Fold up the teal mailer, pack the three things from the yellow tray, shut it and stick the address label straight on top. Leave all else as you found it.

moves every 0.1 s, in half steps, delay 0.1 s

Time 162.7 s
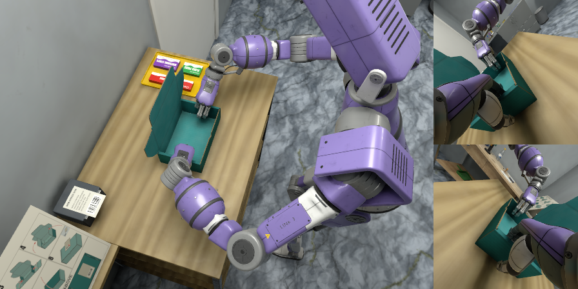C562 R484773438474597499470491405053t515513625i523581626m506581625r490540562e573730473 L467773382479597513476508403033t515477625i524429626m506429625r490460563e517720299

Rr500500503 Lr500500503
Rr500500504 Lr500500503
Rr500500504 Lr500500504
Rr500501504 Lr500500504
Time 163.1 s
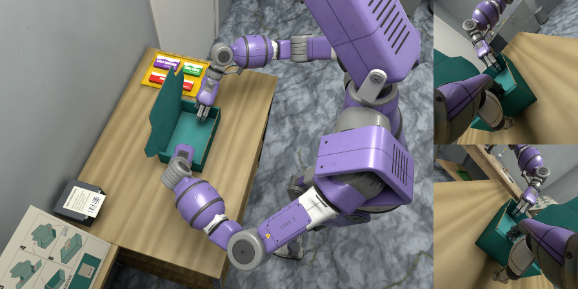C562 R484773438474597499470491405069t515505624i523589626m506588625r490540565e573730473 L468773382479597513476508403034t514478625i524429626m506429625r490460565e517720299

R498504499r500501504
R498492499502500501500 L499496502500496496500
R500452500505500504500 L497468501503484484500
R501408507507500510500r500500501 L496440500506470472500
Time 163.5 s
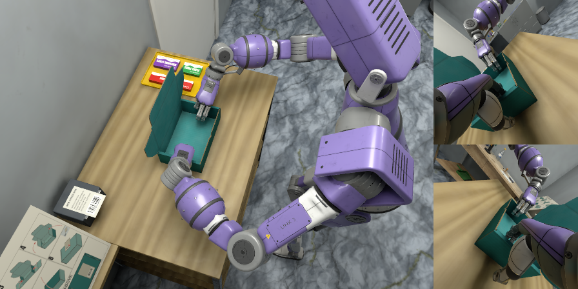C562 R484766438472596501470492405069t515505624i523589626m506588625r490541569e573729474 L467768383485598514484511402034t514478625i524429626m506429625r490460568e517720299

R507392529507500514500r500500498 L493422497506462468500r500500499
R514410557507500514500 L494426493506460466500r500500498
R517438586507500514500 L490428487506462466500
R517458606507500514500 L488432477507460464500
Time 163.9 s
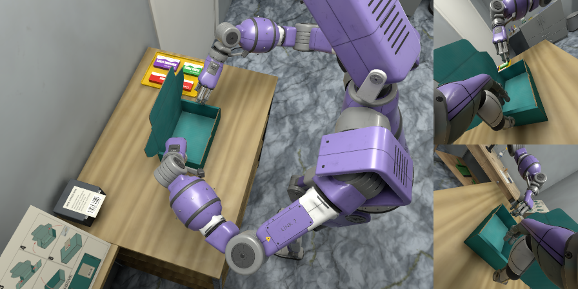C562 R486749451462592506471494405069t515505624i523589626m506588625r490541567e578722482 L466753381505598517515516402034t515478625i524429626m506429625r490460566e515715296

R508468611507500514500 L483436469509462465500
R491468610509502515500 L481438459509460465500
R460468596509502515500 L479442454506462466500
R431472581507500514500 L479444454506462466500
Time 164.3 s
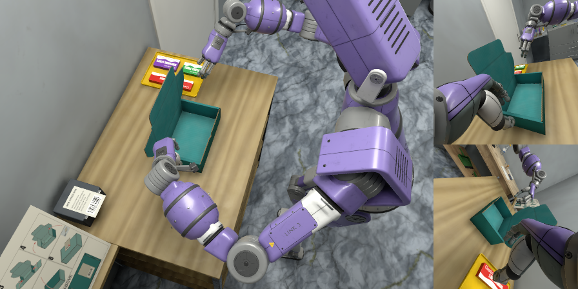C562 R482742473453587511471496405069t515505624i523589626m506588625r490541567e581717487 L464740373523594526545513412034t515478625i524429626m506429625r490460566e516710290

R412470575509500515500 L476444450507460464500e505466469
R411472568510502513500 L478448451506462466500
R408470569509502515500 L479444449508462466500
R413474564507502514500 L483450455507464468500
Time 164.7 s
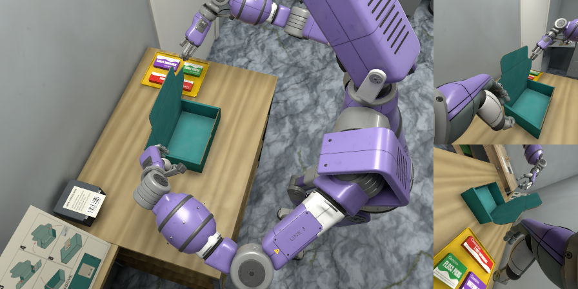C562 R465737486445582515471498404069t515505624i523589626m506588625r490541567e564710483 L460730364535586538567505426034t515478625i524429626m506429625r490460566e517703284

R434482545507500510500 L490470474504478482500
R454488530506500507500 L497490492
R465492524505502504500 L500500500
R467490525505502504500
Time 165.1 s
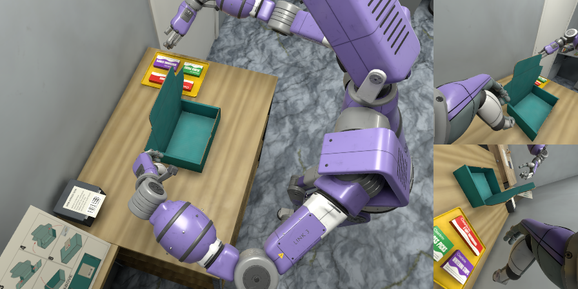C562 R454734494441579517471499404069t515505624i523589626m506588625r490541567e551700477 L459726361538582543575500433034t515478625i524429626m506429625r490460566e518701282

R466490527505502504500 L500500500
R472492518503502503500
R486494507501500503500
L500500500501500498500
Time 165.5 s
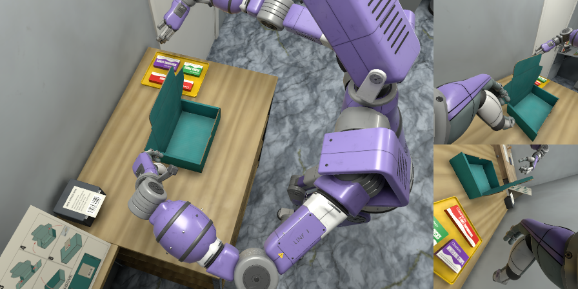C562 R449732497438577519471500404069t515505624i523589626m506588625r490541567e542688472 L459726361538582543574500433034t515478625i524429626m506429625r490460566e518701282

R501502503
hold
hold
L500502500
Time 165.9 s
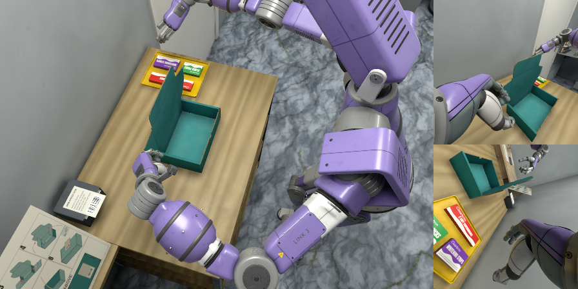C562 R449732498438577519470500404069t515505624i523589626m506588625r490541567e542687471 L459725361539582543574500433034t515478625i524429626m506429625r490460566e518701282

Re503506503
hold
hold
hold
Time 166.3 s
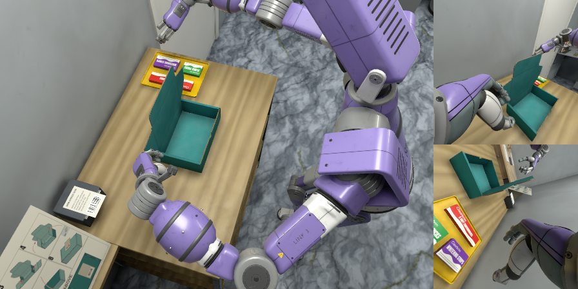C562 R449732498439577519470500404069t515505624i523589626m506588625r490541567e542688472 L459726361539582543574500433034t515478625i524429626m506429625r490460566e518701282

hold
hold
L501498498
hold
L501498498
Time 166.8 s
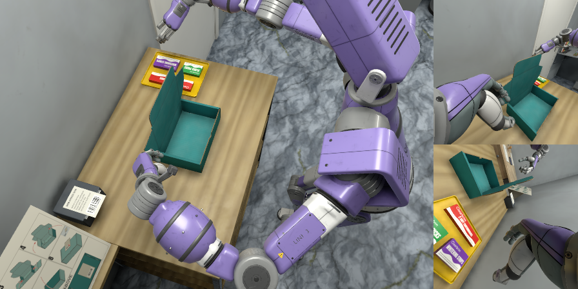C562 R449732498439577519470500404069t515505624i523589626m506588625r490541567e542688472 L459725360539582543574500433034t515478625i524429626m506429625r490460566e518701282

hold
hold
R500504500 L500502500
R500520500501500498500e505536509 L500516500498500499500e498520504
R500540500499500497500e513580521 L500536500499500497500e496546505
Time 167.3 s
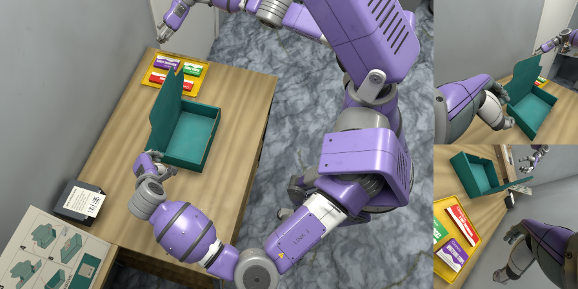C562 R449735497439577519471500404069t515505624i523589626m506588625r490541567e542689472 L459728360539582542574499433034t515478625i524429626m506429625r490460566e518702282

R501560503e514612528 L501554503e492570503
R497556501498500499500e510610522 L500554500e493574501
R500554500500500500500e508600517 L500554500500500500500e496572500
R500544500e505586513 L501546498e494564499
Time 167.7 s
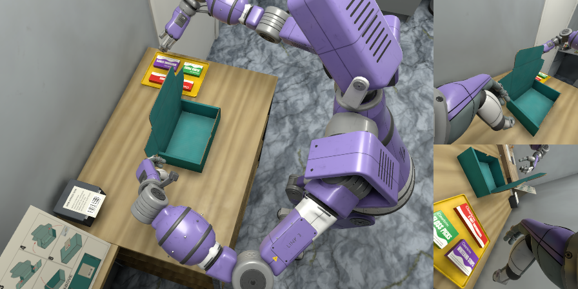C562 R449746497440578518470500404069t515505624i523589626m506588625r490541567e544711476 L459738361540581542574498433034t515478625i524429626m506429625r490460566e517717283

R500538500e505576513 L500540500e494558499
R499534502e501570512 L500536500e494554499
R500536500e500566509 L500538500e494556499
R498538499e501566507 L500540500e496556500
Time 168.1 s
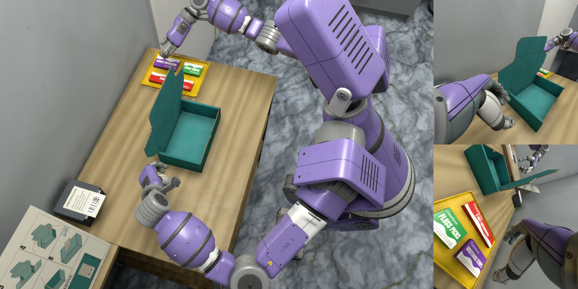C562 R449756498440578519470500404069t515505624i523589626m506588625r490541567e545727479 L459748360540581542574498433034t515478625i524429626m506429625r490460566e516729282

R498538499501500503500e501562507 L500540500e497556503
R500536500e500558504 L500538500501500503500e497554503
R499534502e498554504 L500536500e498554504
R500526500e498550505 L500528500e494550504
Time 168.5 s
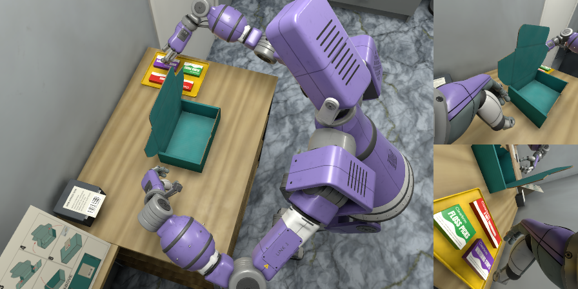C562 R449762498439577519470500405069t515505624i523589626m506588625r490541567e545739480 L459755360539582543575500433034t515478625i524429626m506429625r490460566e515740283

R500516500e498540504 L499518502e493540506
R497500501501500503500 L499502502e496520505
hold
hold
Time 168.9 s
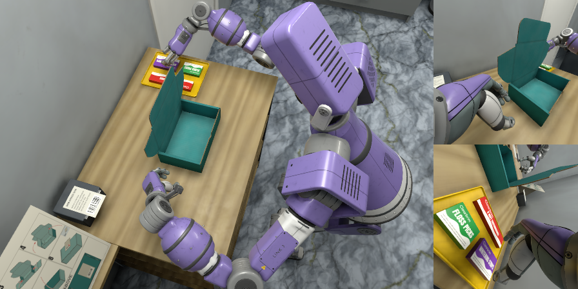C562 R449763498438576519470500405069t515505624i523589626m506588625r490541567e544743480 L459756361539582543575500433034t515478625i524429626m506429625r490460566e514746284

L500504500500500500500
hold
R497510501t500501500i500499500
R489524504
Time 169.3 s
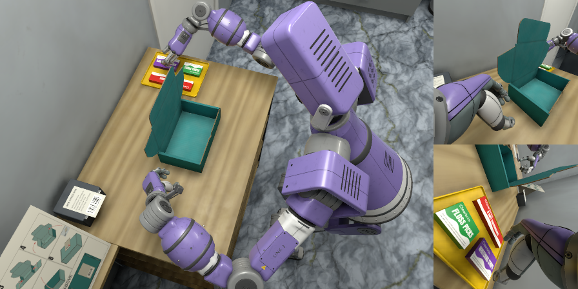C562 R448764498439577519470500404069t515505624i523589626m506588625r490541567e544743480 L459757361539582543575500433034t515478625i524429626m506429625r490460566e514746284

R484538506
R482546507500498500500
R485546504
R493536501
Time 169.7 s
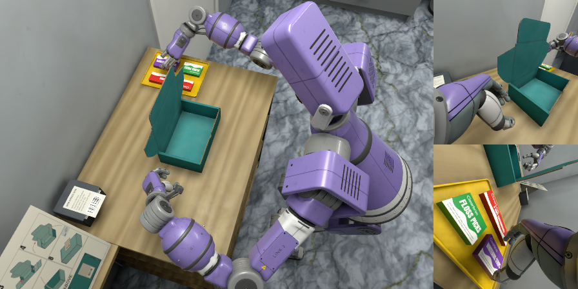C562 R445773499438577518471500404068t515505624i523588626m506588625r490541567e541742478 L459757361539582543575500433034t515478625i524429626m506429625r490460566e514746284

R499530497
R498522495
R498516495
hold
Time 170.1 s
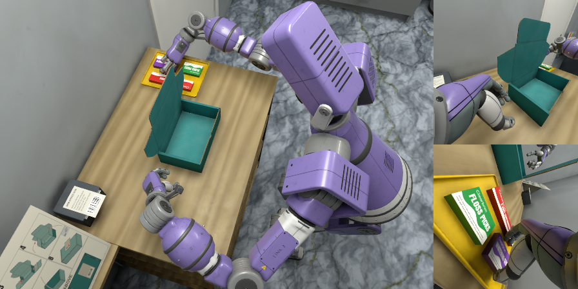C562 R445777498438577518471500404068t515505624i523588626m506588625r490541567e541743477 L459757361539582543575500433034t515478625i524429626m506429625r490460566e514746284

hold
Ri501500500
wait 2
Rt500503500m500498500
Rt500506500i500496500m500495500
Rt500506500
